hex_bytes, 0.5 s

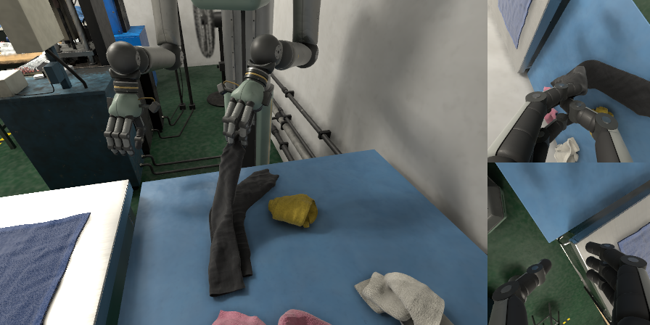R -326 396 582, -7 93 -37, -18 -37 -91, 50, tips 0 -35 145, 23 32 146, 0 33 147, -23 33 146. L -27 343 528, -34 74 -58, 39 67 63, 0, tips 0 -3 140, 23 8 141, 0 -16 149, -23 11 141. Base. Camera 1378, -1 62 78, 100 2 0

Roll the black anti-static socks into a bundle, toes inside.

8008008008008008009A880080080080080080080080080080080080081D8EE77972180D81EFEE800800800800800800800800800800800800800800800
